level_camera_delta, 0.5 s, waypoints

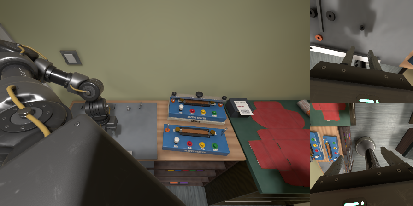R 428 228 -16, 0 100 0, 23 0 -97, 110. L -238 636 349, 0 100 -1, 100 0 2, 40. Head 40 49. Camera 1593, 0 75 66, 100 0 0

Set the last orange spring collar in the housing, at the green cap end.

R500500500 L327547473500550500500
